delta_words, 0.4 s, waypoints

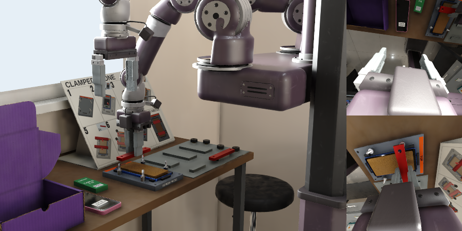R -115 425 1429, 1 100 0, -80 0 60, 21. L -135 194 1174, 0 100 0, 64 0 77, 94. Base. Camera 497, 0 22 98, 100 0 0

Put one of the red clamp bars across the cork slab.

R left 8 down 6 near 1 tipaway 0 close 10 L right 0 B500500500
